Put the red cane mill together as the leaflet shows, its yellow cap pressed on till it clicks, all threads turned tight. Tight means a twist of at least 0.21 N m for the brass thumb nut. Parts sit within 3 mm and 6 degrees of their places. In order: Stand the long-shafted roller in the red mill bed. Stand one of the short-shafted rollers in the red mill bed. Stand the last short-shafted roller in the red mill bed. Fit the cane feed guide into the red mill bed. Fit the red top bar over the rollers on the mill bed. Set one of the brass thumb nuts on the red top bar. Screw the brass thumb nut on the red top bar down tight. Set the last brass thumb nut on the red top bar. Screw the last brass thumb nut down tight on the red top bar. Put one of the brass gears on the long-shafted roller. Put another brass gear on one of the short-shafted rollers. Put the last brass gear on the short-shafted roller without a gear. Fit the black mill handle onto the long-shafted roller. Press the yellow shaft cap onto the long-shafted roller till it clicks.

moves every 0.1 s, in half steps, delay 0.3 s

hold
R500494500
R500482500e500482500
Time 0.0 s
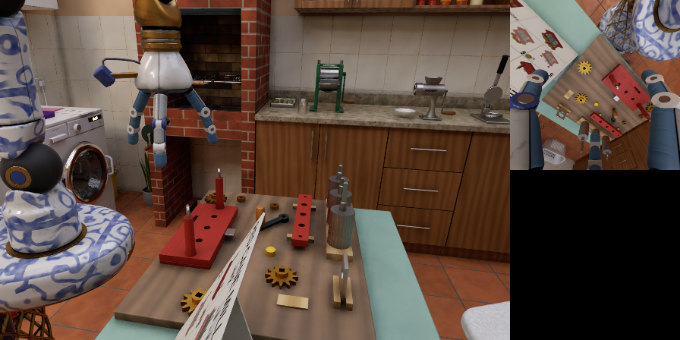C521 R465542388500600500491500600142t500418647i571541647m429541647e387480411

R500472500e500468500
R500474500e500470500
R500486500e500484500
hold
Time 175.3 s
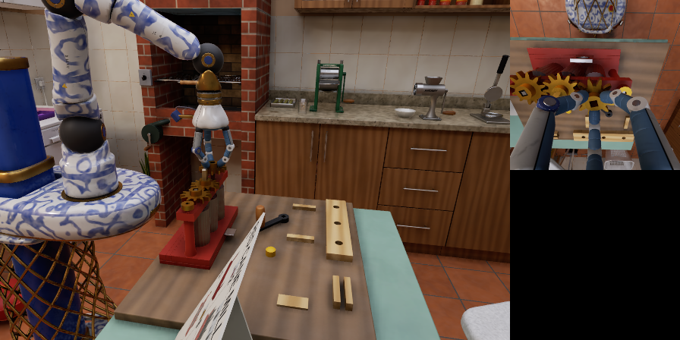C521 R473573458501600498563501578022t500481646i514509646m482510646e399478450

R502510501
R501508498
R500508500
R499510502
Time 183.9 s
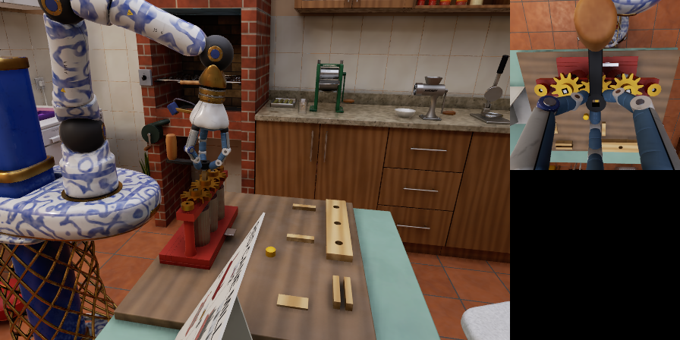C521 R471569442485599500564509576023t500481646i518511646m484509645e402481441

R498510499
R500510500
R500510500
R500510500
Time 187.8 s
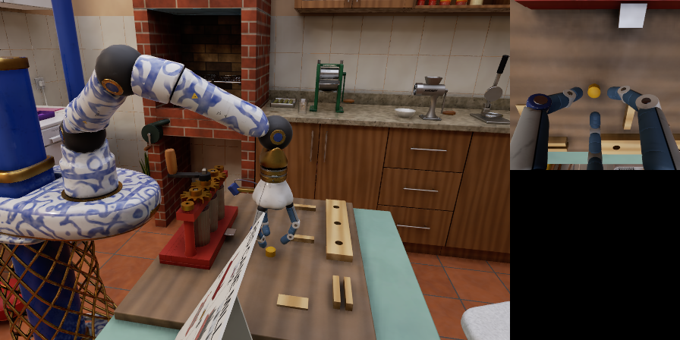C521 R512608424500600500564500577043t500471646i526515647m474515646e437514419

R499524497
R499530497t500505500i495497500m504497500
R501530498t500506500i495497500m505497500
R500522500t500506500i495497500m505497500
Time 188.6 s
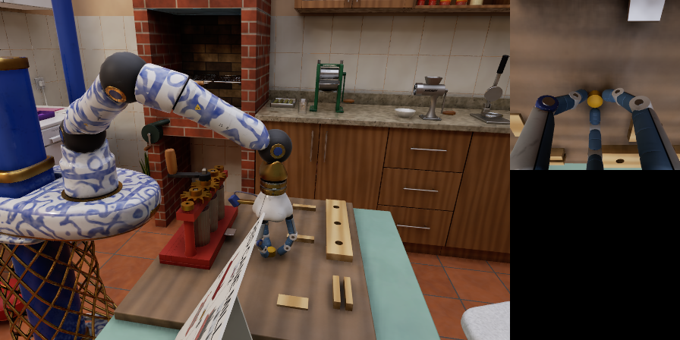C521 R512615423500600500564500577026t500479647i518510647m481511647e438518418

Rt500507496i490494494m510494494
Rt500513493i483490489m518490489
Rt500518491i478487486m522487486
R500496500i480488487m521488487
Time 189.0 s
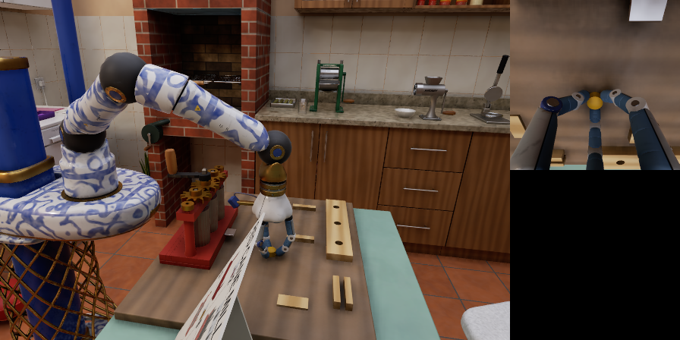C521 R512616423500600500564500577021t500482647i515509647m483510648e438518418

R500476500
R496450502i481488488e484480501
R485422507
R472404512
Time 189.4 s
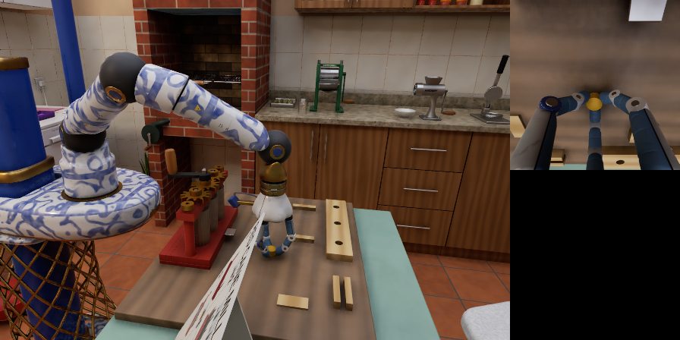C521 R512615423500600500564500577017t500483646i513508646m485509646e438518418

R458398519
R446402526
R436410529e431434523
R428416533
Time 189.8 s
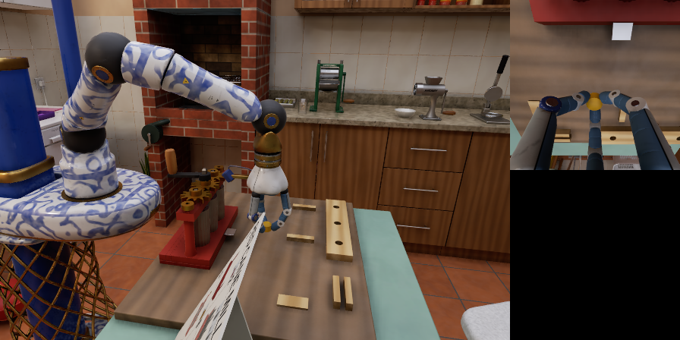C521 R508597425501600500564500577017t500483646i513508646m485509646e432509420

R423420534
R420426539
R417434540
R418446538e421450572
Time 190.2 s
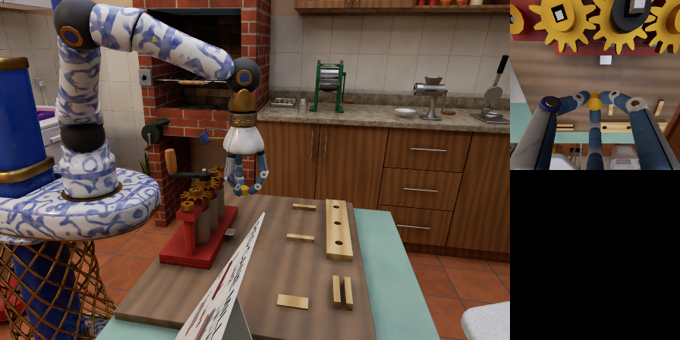C521 R493578432501600500564500577017t500483646i513508646m485509646e417493426

R435470531
R456492521
R479508510
R493512503
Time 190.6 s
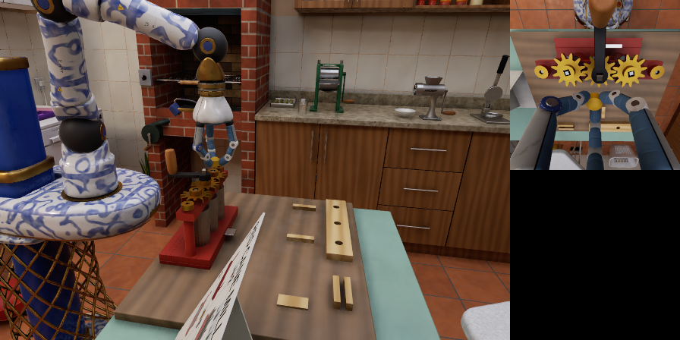C521 R476565440501600499564500577017t500483646i513508646m485509646e399480441

R500510500t500517491i482487488m520487487
R500506500502500501500
hold
hold
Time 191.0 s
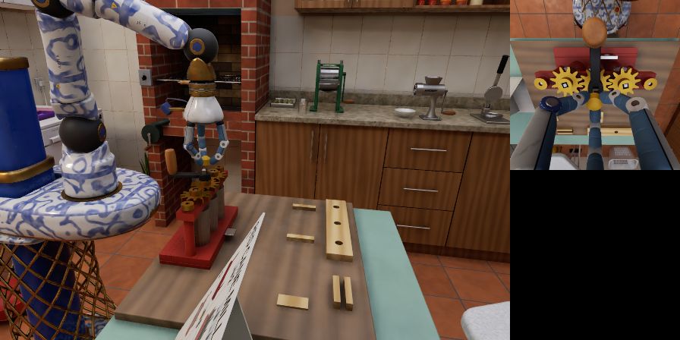C521 R472566442500600500564500577017t500483646i513508646m485509646e394478447

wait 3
R499502502t500523487i475484482m526483481
R498506503498500496500t500524485i473483480m528482479
R495508504
R495508504498500496500t500524485
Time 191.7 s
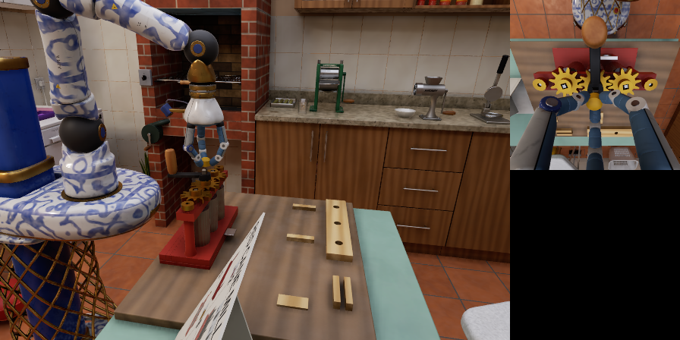C521 R472567442500600501564500577017t500483646i513508646m485509646e395478446

R499510502
R499512502
R500512500i474481480
R498510499
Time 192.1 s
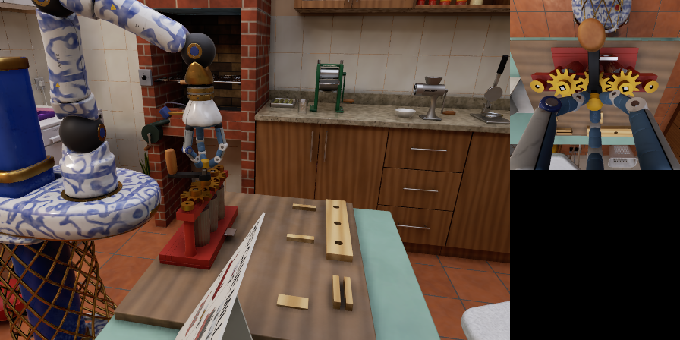C521 R471568443502600499564499577016t500484646i513508646m486509646e394477449

R500510500
R500512500
R500512500
R500512500
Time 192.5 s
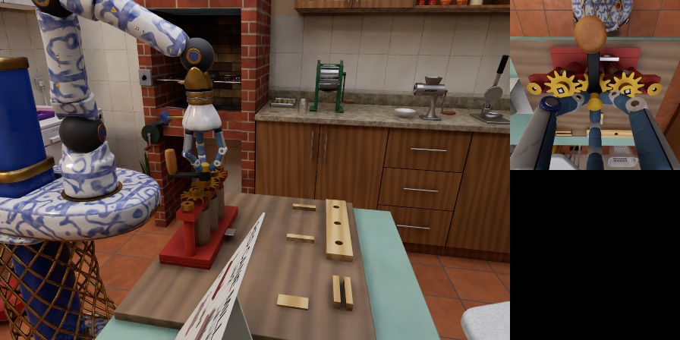C521 R471571443503600499564499577016t500484645i513508646m486509646e394477448

R500516500
R500520500t500524487i472484479m528483479
R500524500
R500526500
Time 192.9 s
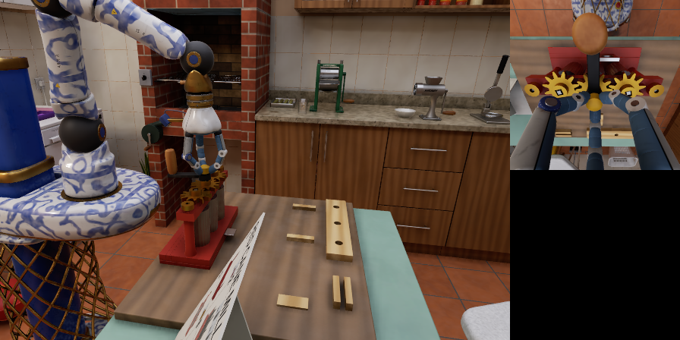C521 R471572443503600499564499577016t500484645i513508645m486508645e395478447

hold
R503500499
hold
hold
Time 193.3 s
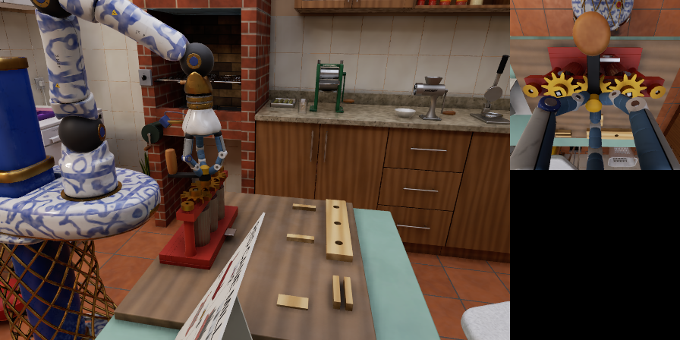C521 R471573443503600499564499577015t500483645i512508644m486509645e395478447

hold
R501504498
hold
hold
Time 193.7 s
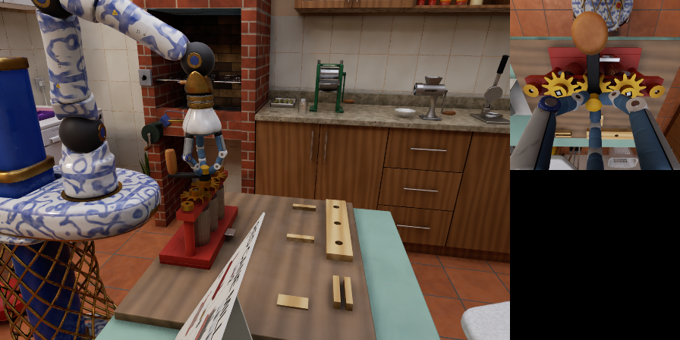C521 R471573443503600499564499577016t500483646i512508644m487508645e395478447

R500502500
R500498500
R501496498
R501494498
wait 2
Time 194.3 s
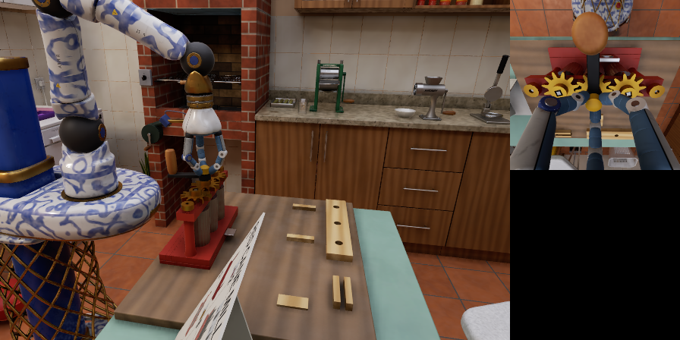C521 R471573443503600499564499577016t500483646i512508645m486509645e395478448

Rt500523487i474483480m527484480
R500496500t500512494i486491492m514491492
R500498500t500499500i499500500m501500500
R500496500i501500500m499500500
R500492500t500499500i501501500m499501500
R500474500t500499499i501501499m499501499
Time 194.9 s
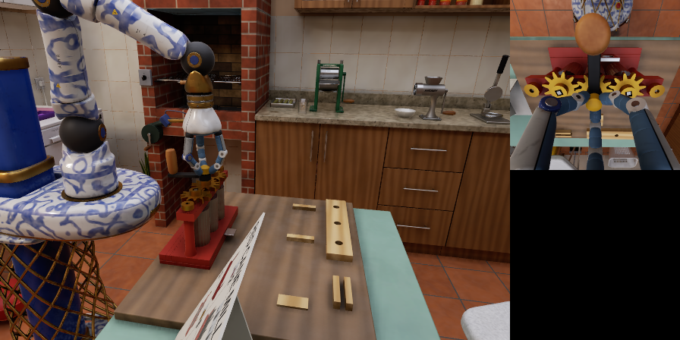C521 R471573443502600499564499577016t500483646i512509645m486509646e395478448

R500452500t500497499i502501499m498501499
R498432499t500491500i509504500m492504500e484490537
R496420499t500486501i515507501m487507501e481490535
R490416500t500485501i516508502m486508501e473496511
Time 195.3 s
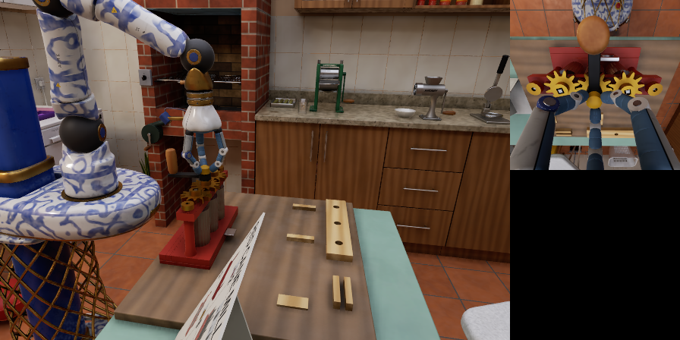C521 R471570443503600499564499577022t500480646i514510646m484510646e394477450

R484420501i511506501e468502480
R481436499m494503500e470506472
R484454499i503501500
R492476502
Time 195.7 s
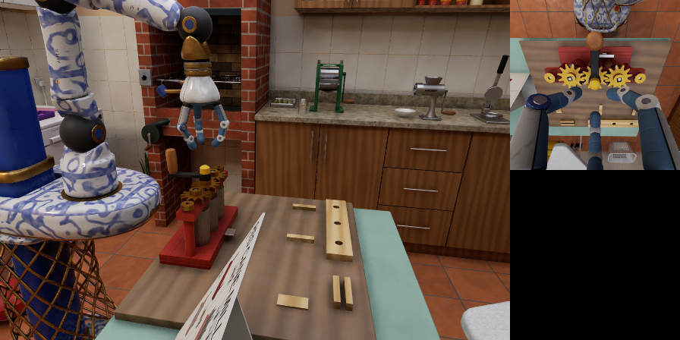C521 R470553443503600499564499577048t500467647i526516646m473516647e389475455

hold
R500500500
hold
hold
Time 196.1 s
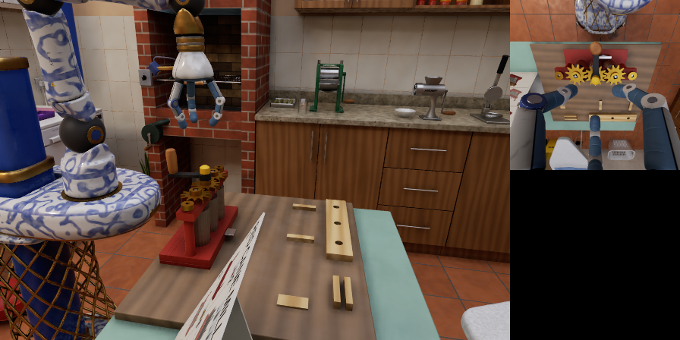C521 R467543443503600499564499577059t500462647i532519647m467519647e384476451

hold
hold
hold
hold
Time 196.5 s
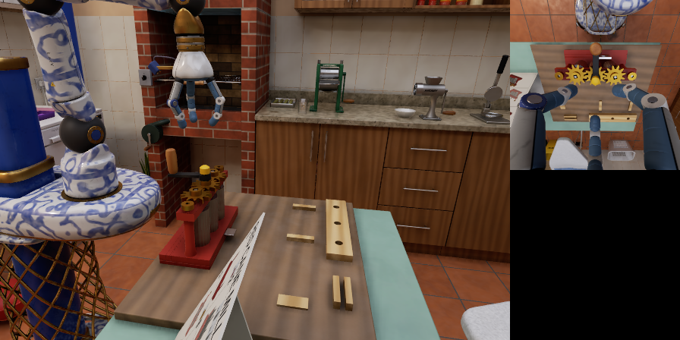C521 R467543443503600499564499577060t500462647i533519647m467519647e384476451

hold
hold
hold
hold
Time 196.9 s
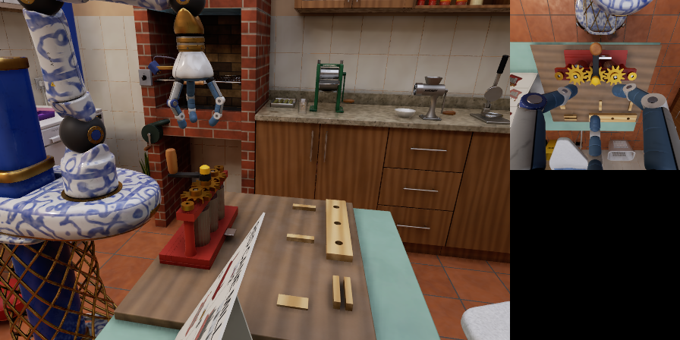C521 R467543443503600499564499577060t500462647i533519647m467519647e384476451

hold
hold
hold
hold
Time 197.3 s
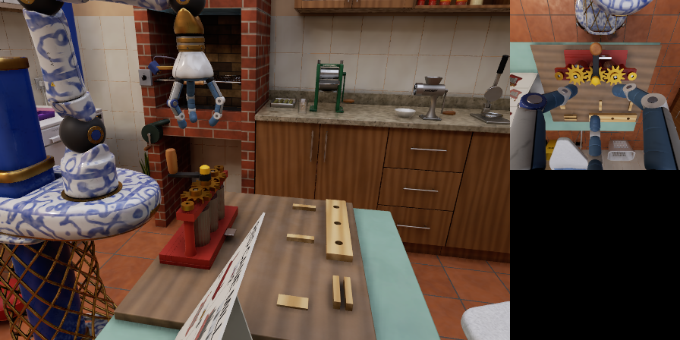C521 R467543443503600499564499577060t500462647i533519647m467519647e384476451

done
